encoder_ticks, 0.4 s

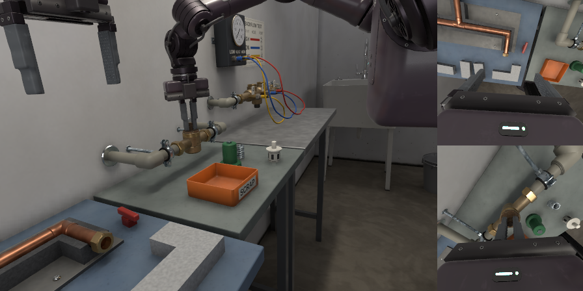R joints 120 -2 -129 70 -62 41 -152, 560 -4 121, -1 -1 -100, -71 -70 1, 12. L joints -25 144 25 88 -79 48 118, 496 364 270, 0 0 -100, 0 -100 0, 110. Torso joints 657. Base. Camera 164 627 278, 43 -86 -28, -90 -43 -7
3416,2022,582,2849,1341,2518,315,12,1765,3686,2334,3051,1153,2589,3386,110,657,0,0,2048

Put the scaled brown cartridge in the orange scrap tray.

3461,2018,585,2841,1316,2564,296,0,1768,3684,2335,3055,1153,2588,3387,110,658,0,0,2048
